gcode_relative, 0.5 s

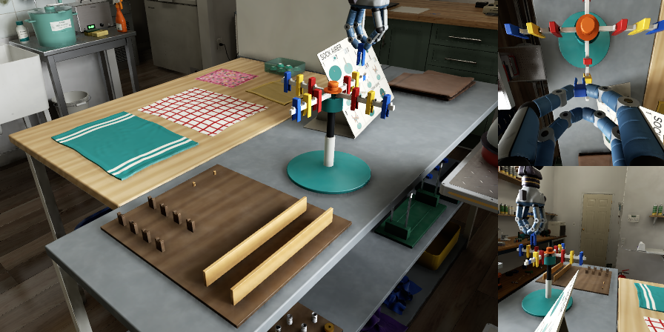R 637 20 1210, -1 1 -100, 100 -3 -1, 11, tips 18 -14 145, 18 13 146, -18 6 143, -18 -3 143. Base. Camera 80 1076 1499, 60 -63 -49, -74 -67 -4

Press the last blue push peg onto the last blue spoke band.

G91 G1 X10.0 Y-48.7 Z-28.1 A0.1 B0.1 C-0.6 S0.0
